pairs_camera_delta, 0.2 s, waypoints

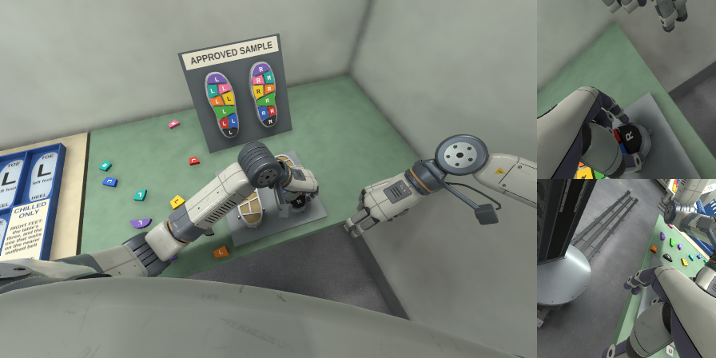R 239 104 549, -1 54 84, -94 28 -19, 86, tips 15 -4 124, 24 98 126, 6 98 126, -10 40 66, -22 39 60. L 84 61 650, -1 54 84, -95 27 -18, 29, tips 15 -17 125, 15 -77 125, 6 -45 63, -10 -42 56, -22 -42 51. Base. Head 10 57. Camera 625, 0 -54 -84

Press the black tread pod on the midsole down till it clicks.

R: grip=+1 thumb thumb_x=+0 thumb_y=+0 thumb_z=+0 index index_x=+0 index_y=+0 index_z=+0 middle middle_x=+0 middle_y=+1 middle_z=+0 ring ring_x=+0 ring_y=+0 ring_z=+0 little little_x=+0 little_y=+0 little_z=+0 | L: position x=+0 y=+0 z=+0 grip=+1 thumb thumb_x=+0 thumb_y=+1 thumb_z=+0 index index_x=+0 index_y=+0 index_z=+0 middle middle_x=+0 middle_y=+1 middle_z=+7 ring ring_x=+1 ring_y=+3 ring_z=+5 little little_x=+0 little_y=+2 little_z=+5 | base forward=+0 left=+0 turn_left=+0.0
